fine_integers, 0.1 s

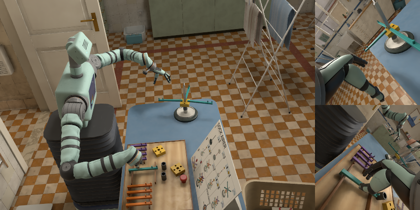R 358 -393 77, 2 0 -100, 15 99 0, 20, tips 13 23 104, 20 55 105, 5 56 105. L 505 241 150, 0 0 -100, -100 0 0, 81, tips 13 10 103, 18 -89 104, 3 -90 105. Base. Camera 556 -1429 1256, -5 79 -61, 99 -2 -10
35838,-39310,7674,2314,31143,56,1954,1264,2341,10405,1991,5537,10523,506,5573,10546,50530,24074,15009,22204,-22190,-29,8060,1268,1031,10332,1783,-8903,10426,345,-8952,10525,0,0,0

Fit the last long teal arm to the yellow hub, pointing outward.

33726,-38598,6455,354,31370,24,1924,1277,2295,10406,1991,5515,10520,505,5578,10543,50539,24079,15007,22209,-22193,-25,8060,1267,1031,10332,1784,-8903,10426,345,-8952,10525,1,-6,-2
